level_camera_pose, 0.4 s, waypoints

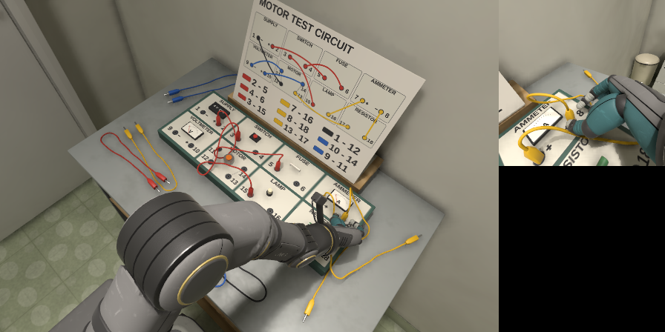R 251 681 295, 22 65 73, 92 11 -38, 12, tips 13 22 104, 13 57 105, 5 36 61. Base. Camera 744, 4 84 54, 100 -4 0
R563670324522565573592511462012t500500500i500500500m500500500 B500500500

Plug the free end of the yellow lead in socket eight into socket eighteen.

R559656313519576562592509461014t500499500i500500499
